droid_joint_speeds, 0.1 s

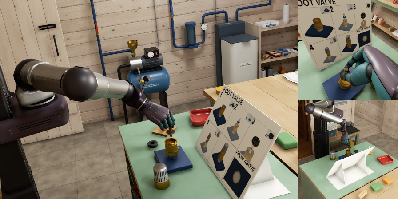R joints 72 84 63 122 31 -68 -35, 493 -145 168, 42 19 -89, 44 -90 2, 1, tips 15 34 124, 16 57 126, 6 44 65, -9 41 58, -21 40 52. Torso joints 897. Camera -14 -1262 805, 33 86 -39, 91 -40 -12

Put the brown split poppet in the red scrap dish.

[-0.68, -0.09, 0.05, -0.40, 0.14, 0.04, -0.36, 1.00, 0.000, 0.000, 0.000, 0.000, 0.000, 0.000, 0.000, 0.006, -0.012, -0.010, 0.007, -0.003, 0.000, 0.000, 0.000, -0.005]
